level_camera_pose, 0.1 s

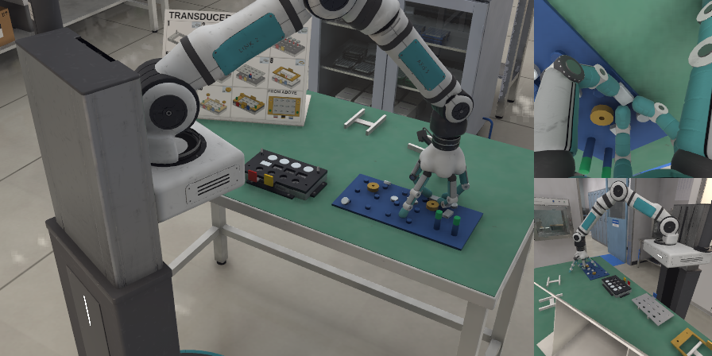R 386 909 1260, 0 100 0, 80 0 -60, 22, tips 0 -20 133, 103 -33 138, 11 15 133, -11 15 133, -103 -33 137. Base. Camera 919, 0 56 83, 100 1 0
R597727565500600500580500440022t500500500i500500500m500500500r500500500l500500500 B500500500

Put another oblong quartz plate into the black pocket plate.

R597727565500600500580500440007t500504498i496501502m498497498r501498498l503501502
